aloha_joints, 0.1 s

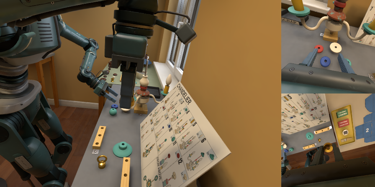R joints 106 85 -87 103 -84 109 -143, 367 -464 345, -1 0 -100, -32 -95 0, 29. L joints 59 34 -114 119 -14 -75 -77, 416 68 69, 81 -20 -55, -25 -97 -1, 67. Torso joints 465. Base. Camera 307 -727 483, 29 86 -42, 96 -26 12
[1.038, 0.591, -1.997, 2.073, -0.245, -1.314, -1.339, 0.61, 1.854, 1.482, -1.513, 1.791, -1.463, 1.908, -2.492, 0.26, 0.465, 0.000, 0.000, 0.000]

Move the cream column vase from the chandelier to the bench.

[1.147, 0.600, -1.940, 2.144, -0.101, -1.332, -1.405, 0.61, 1.852, 1.483, -1.515, 1.792, -1.464, 1.905, -2.493, 0.00, 0.467, 0.000, 0.000, 0.000]
